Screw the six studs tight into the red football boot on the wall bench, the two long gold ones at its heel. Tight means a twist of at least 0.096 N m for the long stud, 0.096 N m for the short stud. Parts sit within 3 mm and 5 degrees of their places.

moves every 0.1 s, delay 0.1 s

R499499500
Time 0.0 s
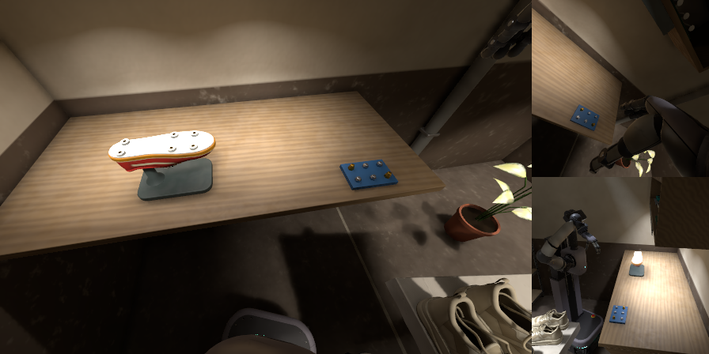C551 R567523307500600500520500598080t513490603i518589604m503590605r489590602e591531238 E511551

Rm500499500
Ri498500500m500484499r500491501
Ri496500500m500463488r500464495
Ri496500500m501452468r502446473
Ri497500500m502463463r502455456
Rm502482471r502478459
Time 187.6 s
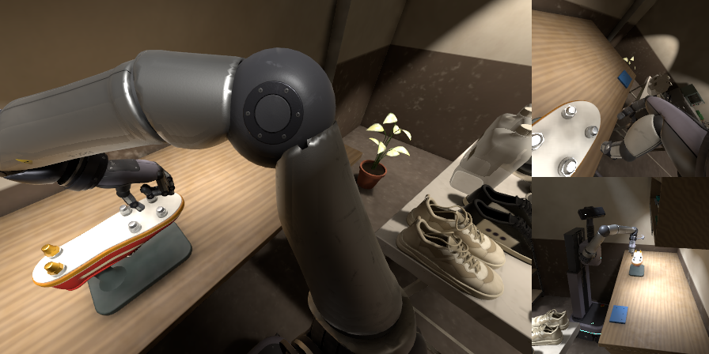C545 R447571310500600500574500567028t511511604i513568605m506536561r492533554e504517287 E464544

R531468480500477500500r500500501e548485497
R526478482500480500500t501500500e541492501
R518488488m500500501
R509494493500493499500
hold
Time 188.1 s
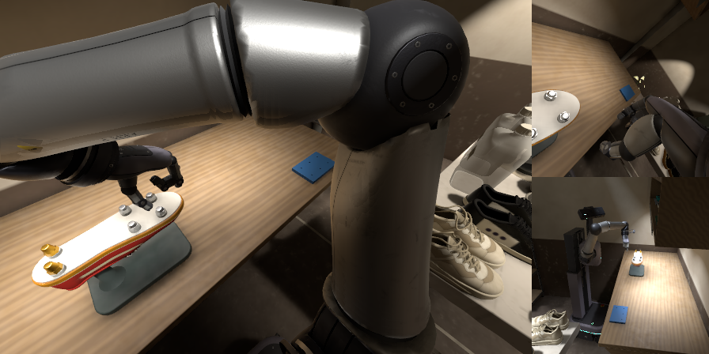C545 R456562304499600500556500583029t512511604i513568605m506537562r492533555e518513286 E464544

hold
hold
R500500499500500500500
hold
hold
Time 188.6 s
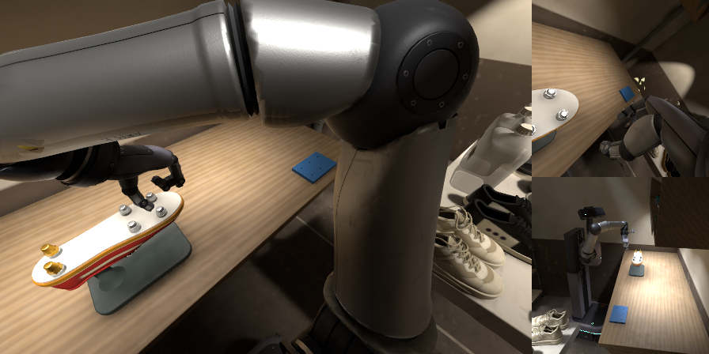C545 R457562304500600500556500583029t512511604i513568605m506537562r492533555e519513286 E464544

hold
hold
hold
hold
hold
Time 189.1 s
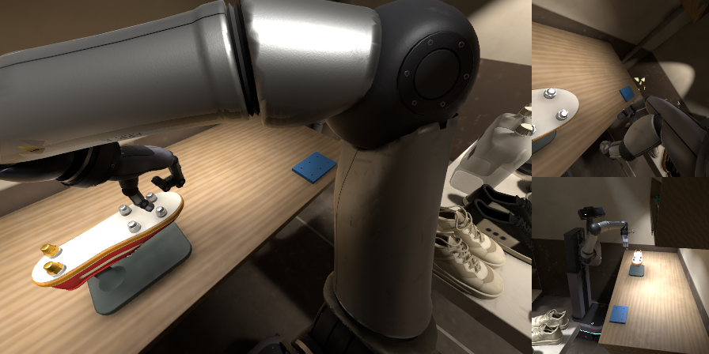C545 R457562304500600500556500583029t512511604i513568605m506537562r492533555e519513286 E464544

done
